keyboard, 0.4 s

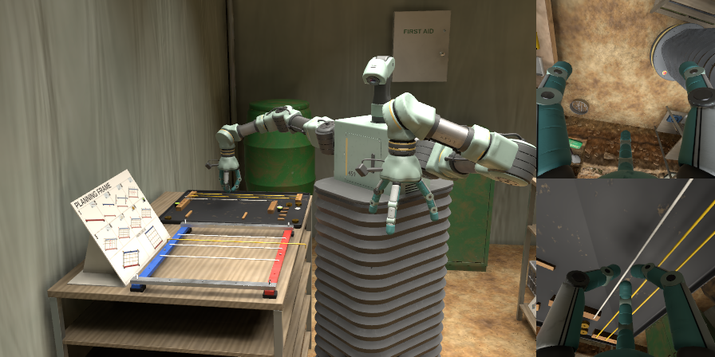R -184 664 2340, 1 100 -1, 15 1 99, 17, tips 0 -17 147, 14 8 146, -14 8 146. L 292 415 1201, 0 100 0, -56 0 83, 142, tips 0 82 147, 71 -41 147, -71 -41 147. Base. Camera 743, 0 26 97, 100 2 0

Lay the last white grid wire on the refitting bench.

R> f7 w6
